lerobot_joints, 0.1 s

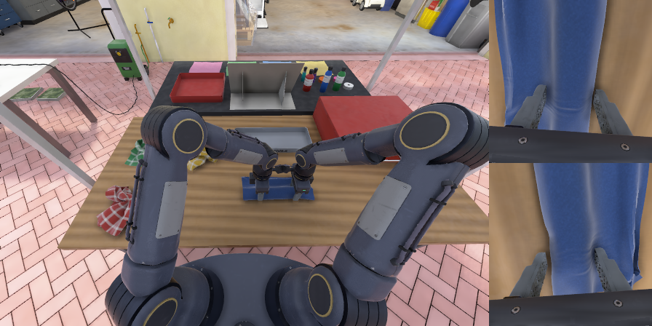R joints 4 34 4 112 -37 40 -60, 424 -210 29, -1 0 -100, 100 0 -1, 56. L joints -32 56 4 93 -27 47 -33, 424 -65 30, 0 0 -100, -100 -1 0, 56. Torso joints 466. Base. Head 0 52. Camera 49 -1 693, 62 0 -78, 0 -100 0
{"right_j1.pos": 3.8, "right_j2.pos": 34.5, "right_j3.pos": 4.4, "right_j4.pos": 112.2, "right_j5.pos": -36.9, "right_j6.pos": 39.6, "right_j7.pos": -60.2, "right_grip.pos": 51, "left_j1.pos": -32.1, "left_j2.pos": 55.7, "left_j3.pos": 4.3, "left_j4.pos": 92.6, "left_j5.pos": -27.5, "left_j6.pos": 47.0, "left_j7.pos": -33.2, "left_grip.pos": 51, "t1.pos": 465.5, "forward.pos": 0.0, "left.pos": 0.0, "turn_left.pos": 0.0, "pan.pos": -0.1, "tilt.pos": 51.6}

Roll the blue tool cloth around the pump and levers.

{"right_j1.pos": 3.9, "right_j2.pos": 35.0, "right_j3.pos": 4.1, "right_j4.pos": 112.3, "right_j5.pos": -37.3, "right_j6.pos": 39.0, "right_j7.pos": -59.9, "right_grip.pos": 51, "left_j1.pos": -32.1, "left_j2.pos": 56.1, "left_j3.pos": 4.2, "left_j4.pos": 92.6, "left_j5.pos": -27.6, "left_j6.pos": 46.5, "left_j7.pos": -33.0, "left_grip.pos": 51, "t1.pos": 465.6, "forward.pos": 0.1, "left.pos": 0.2, "turn_left.pos": 0.0, "pan.pos": -0.1, "tilt.pos": 51.5}
